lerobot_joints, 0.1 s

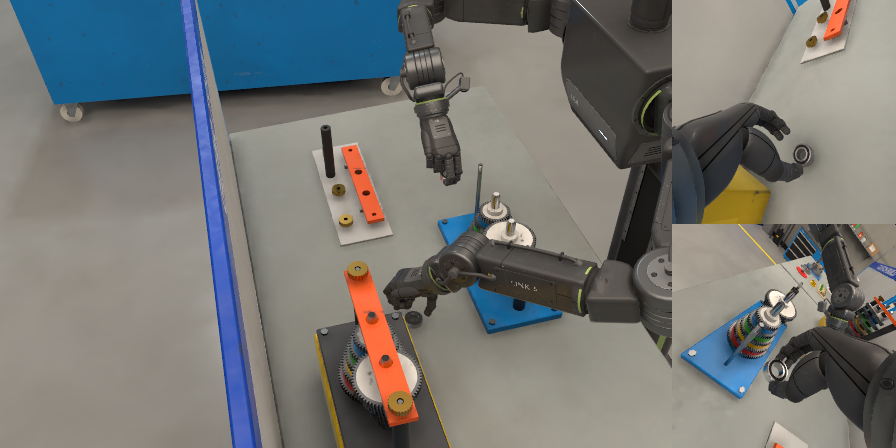R joints 86 40 -86 119 97 -57 -16, 398 -11 151, 0 0 -100, -2 100 0, 24, tips 12 21 104, 21 59 106, 5 57 105, -8 35 48, -18 35 43. L joints 78 60 -94 106 73 -41 11, 527 199 46, 0 0 -100, -76 65 0, 42, tips 12 -12 105, 20 -66 105, 6 -67 106, -8 -34 55, -18 -33 50. Torso joints 711. Base. Camera 756 980 1047, -10 -71 -70, -97 21 -8
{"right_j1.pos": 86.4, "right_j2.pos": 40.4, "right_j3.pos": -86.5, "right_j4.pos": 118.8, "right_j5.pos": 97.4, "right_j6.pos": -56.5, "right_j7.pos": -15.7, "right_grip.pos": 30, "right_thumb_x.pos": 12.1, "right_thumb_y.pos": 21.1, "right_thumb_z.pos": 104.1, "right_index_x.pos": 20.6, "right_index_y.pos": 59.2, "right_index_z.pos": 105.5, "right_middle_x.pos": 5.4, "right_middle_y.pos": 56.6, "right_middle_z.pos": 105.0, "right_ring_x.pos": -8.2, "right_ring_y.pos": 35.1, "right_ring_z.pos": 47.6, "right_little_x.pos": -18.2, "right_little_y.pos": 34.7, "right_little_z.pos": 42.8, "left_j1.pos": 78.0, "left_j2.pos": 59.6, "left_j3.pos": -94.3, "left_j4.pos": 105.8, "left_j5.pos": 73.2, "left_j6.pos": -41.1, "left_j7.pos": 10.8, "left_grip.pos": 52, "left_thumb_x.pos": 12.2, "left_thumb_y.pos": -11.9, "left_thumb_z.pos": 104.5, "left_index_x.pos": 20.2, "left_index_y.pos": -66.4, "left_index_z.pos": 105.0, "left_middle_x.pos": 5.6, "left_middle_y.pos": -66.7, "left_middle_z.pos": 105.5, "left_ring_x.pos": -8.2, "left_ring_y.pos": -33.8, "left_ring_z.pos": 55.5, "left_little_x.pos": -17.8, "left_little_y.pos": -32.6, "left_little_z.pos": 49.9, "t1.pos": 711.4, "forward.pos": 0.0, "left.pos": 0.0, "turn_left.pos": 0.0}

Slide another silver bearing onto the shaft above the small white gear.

{"right_j1.pos": 90.7, "right_j2.pos": 31.8, "right_j3.pos": -85.6, "right_j4.pos": 121.0, "right_j5.pos": 93.7, "right_j6.pos": -56.9, "right_j7.pos": -1.4, "right_grip.pos": 12, "right_thumb_x.pos": 14.2, "right_thumb_y.pos": 39.9, "right_thumb_z.pos": 98.7, "right_index_x.pos": 18.9, "right_index_y.pos": 47.7, "right_index_z.pos": 102.8, "right_middle_x.pos": 5.3, "right_middle_y.pos": 49.1, "right_middle_z.pos": 102.4, "right_ring_x.pos": -8.2, "right_ring_y.pos": 35.2, "right_ring_z.pos": 47.5, "right_little_x.pos": -17.7, "right_little_y.pos": 34.0, "right_little_z.pos": 43.2, "left_j1.pos": 77.7, "left_j2.pos": 59.6, "left_j3.pos": -94.4, "left_j4.pos": 105.6, "left_j5.pos": 73.0, "left_j6.pos": -40.8, "left_j7.pos": 10.7, "left_grip.pos": 52, "left_thumb_x.pos": 12.1, "left_thumb_y.pos": -11.7, "left_thumb_z.pos": 104.5, "left_index_x.pos": 20.2, "left_index_y.pos": -65.7, "left_index_z.pos": 105.0, "left_middle_x.pos": 5.7, "left_middle_y.pos": -66.8, "left_middle_z.pos": 105.5, "left_ring_x.pos": -8.3, "left_ring_y.pos": -34.0, "left_ring_z.pos": 54.7, "left_little_x.pos": -17.6, "left_little_y.pos": -32.6, "left_little_z.pos": 50.1, "t1.pos": 713.9, "forward.pos": 0.0, "left.pos": 0.0, "turn_left.pos": 0.0}
